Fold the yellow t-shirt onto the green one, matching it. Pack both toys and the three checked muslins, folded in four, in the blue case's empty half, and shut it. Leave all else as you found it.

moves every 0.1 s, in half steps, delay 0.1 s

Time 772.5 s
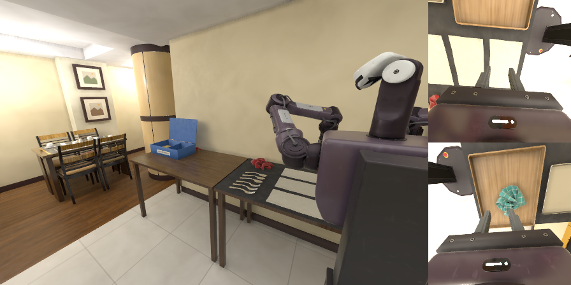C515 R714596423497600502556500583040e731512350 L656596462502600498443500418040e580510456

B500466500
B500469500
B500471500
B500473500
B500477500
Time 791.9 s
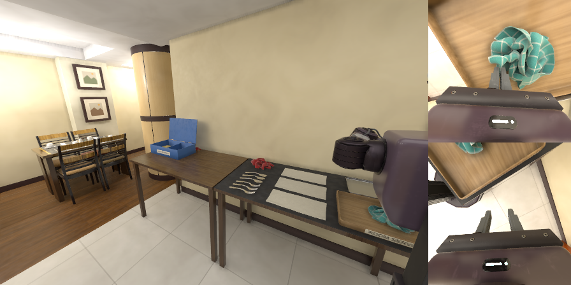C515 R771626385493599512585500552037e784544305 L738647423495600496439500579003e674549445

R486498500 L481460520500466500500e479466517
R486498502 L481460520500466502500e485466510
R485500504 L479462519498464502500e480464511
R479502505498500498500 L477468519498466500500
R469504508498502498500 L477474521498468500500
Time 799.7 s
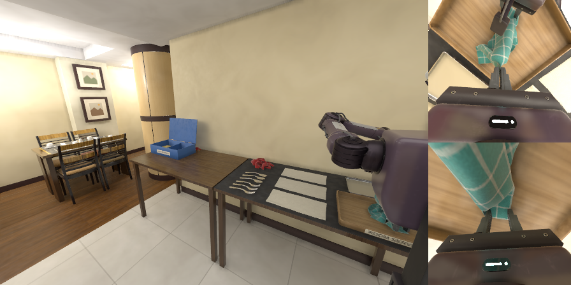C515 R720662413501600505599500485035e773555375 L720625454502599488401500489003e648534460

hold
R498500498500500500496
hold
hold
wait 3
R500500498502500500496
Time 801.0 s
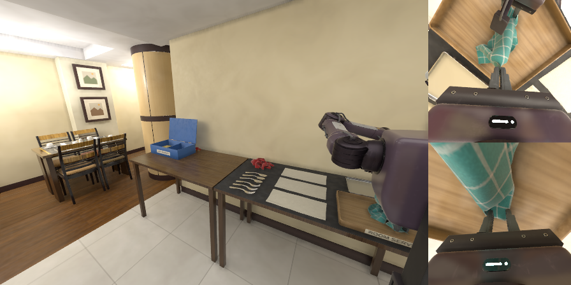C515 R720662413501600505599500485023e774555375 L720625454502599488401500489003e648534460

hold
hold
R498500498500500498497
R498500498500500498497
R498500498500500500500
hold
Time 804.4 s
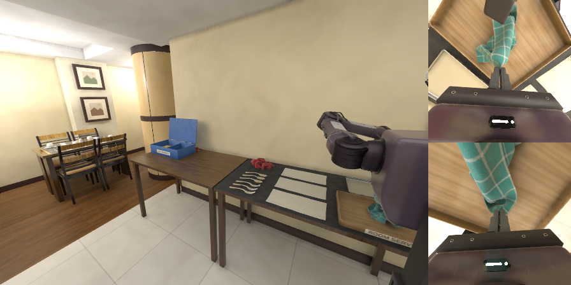C515 R721645412500600508600500497002e777545370 L718622454502599488401500485003e645532461

R507438493504478501500 L484474498500492500500e486478498
R509440491504476501500 L482474496500492500500e486482498
R514438490502474498500 L475466493500486500500e476482501
R516434488498472498500 L467456487502478502500e466472499
R515432490496470499500 L464452485502474502500e462464495
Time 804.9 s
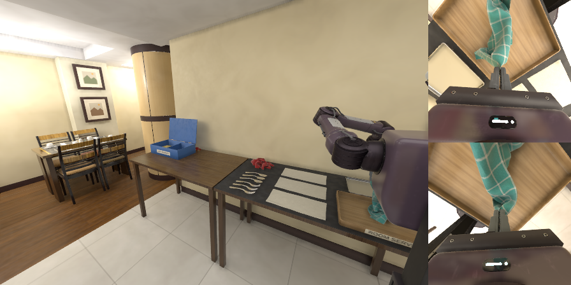C515 R725627410498599510598500521002e780534360 L712613453503599489404500472003e637525461

R518434488496470499500e501456462 L462452485502474500500e460466495
R520432489498472500500e497446459 L462452485502474500500e461464489
R520432489498472500500e495452461 L464452485502474502500e463464487
R517434490498470498500e489450462 L464452485502474502500e465470487
R519436491498470498500e487452464 L464452485502476502500e464466483
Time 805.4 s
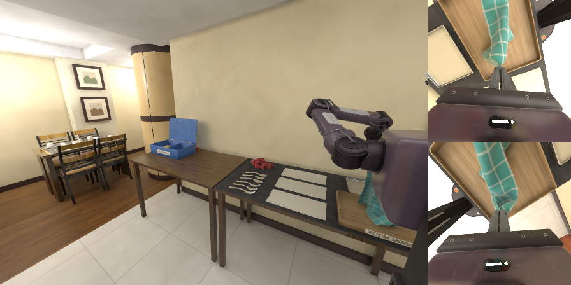C515 R731608407497600507588499548002e779520348 L702600449505600492414500449003e625515458

R517440490496472499500e490466468 L464458485502476502500e468468482
R515446492496474499500e487468476 L468464482502476502500e472472482
R515450496498474498500e481460477 L470466482502476502500e474472480
R515450496498474498500e477458475 L468466482502474502500e474476482
R515448494498474498500e475460474 L468466482501474504500e476478481
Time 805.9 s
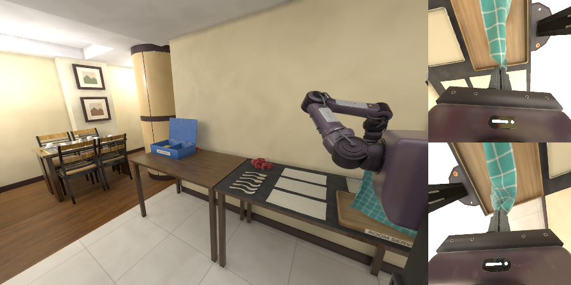C515 R735593405496600504573500569002e775509339 L693590444505600495429500430003e616507453

R517448494498472498500e479468479 L468466482501476504500e477474477
R517450494498472498500 L468466482502476502500e475478478
R515454494498476498500 L472468482502478502500e477480479
R509472495498486498500 L484480488502488502500
hold
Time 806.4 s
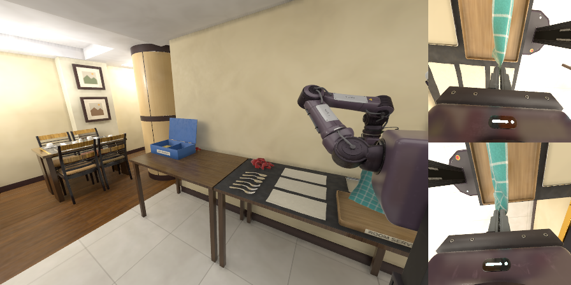C515 R740581404497600502556500583002e770503333 L686581440503600498444500417003e609501447

L498500500
hold
hold
hold
R497498495 L499498494
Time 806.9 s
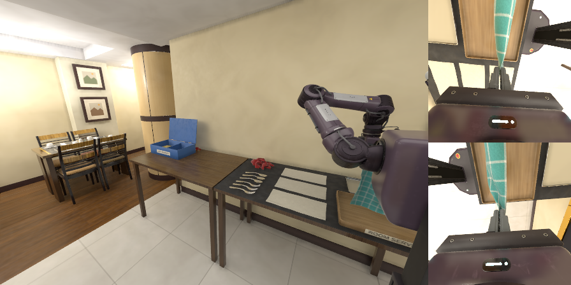C515 R740581404497600502556500583002e770503334 L686582441503600498444500417003e609501447

hold
hold
L498498498500498500500
R498500498
hold
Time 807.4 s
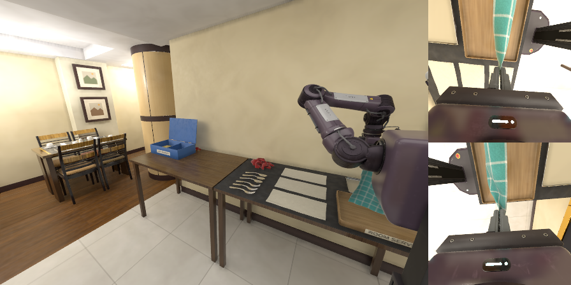C515 R740581404497600502556500583002e770503333 L686581440503600498445500417003e609501447

hold
hold
B499501500
B494507501
B485518501
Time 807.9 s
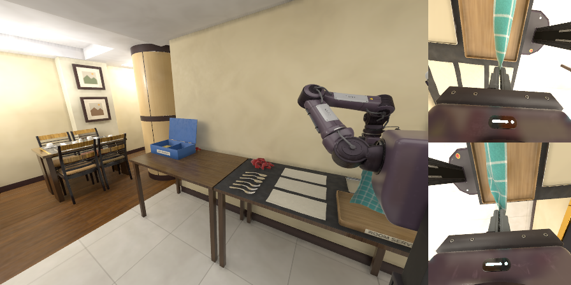C515 R739582404497600502556500583002e769503333 L685581440502600498445500417003e607501447

B475529502
B468536503
B465539504
B468536503
B476527502
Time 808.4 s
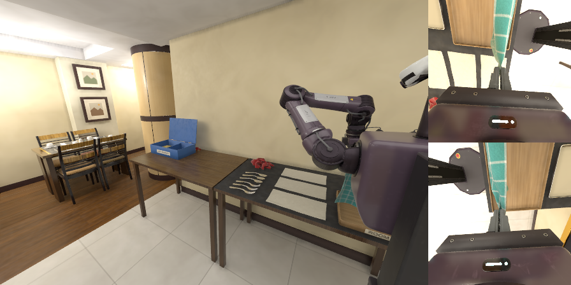C515 R711581401498600502554499584002e744503331 L657581437503600498446500416003e581501443

B487515501
hold
B501501500
B502504500
B501509500
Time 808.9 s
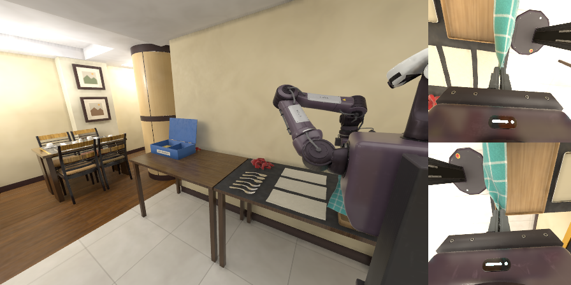C515 R709582402496600502555501584002e739503332 L655582437502600498446499416003e576501443

R482494498500498498500 B499513500
B499517500
B500519500
B500522500
B500524500
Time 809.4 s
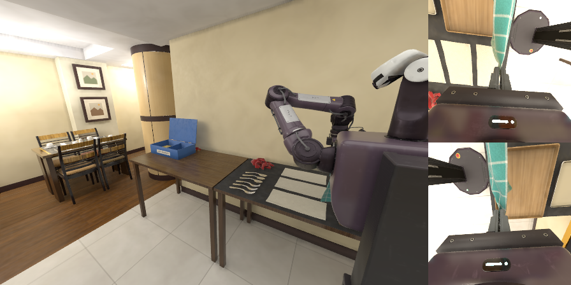C515 R699581407497600502554500584002e731503337 L645581442503600498446500416003e568501448

B500527500
B500530500
R494496497 B500534500
B500536500
B500539500
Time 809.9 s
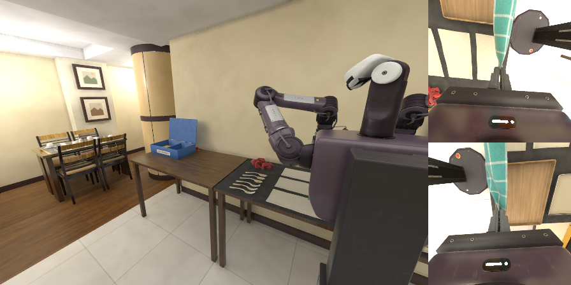C515 R684581416497600502554500584002e716503346 L630581451503600498446500416003e553501457

B500541500
L498500500 B500544500
B500546501
B500548501
B500551500
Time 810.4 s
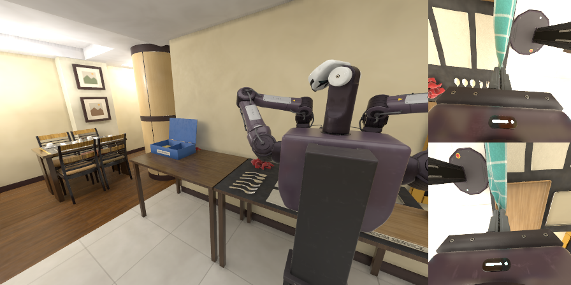C515 R663581430497600502554500584002e695503360 L609581465503600498446500416003e532501471

B500553500
B500555500
B500556500
B500558500
B500560500
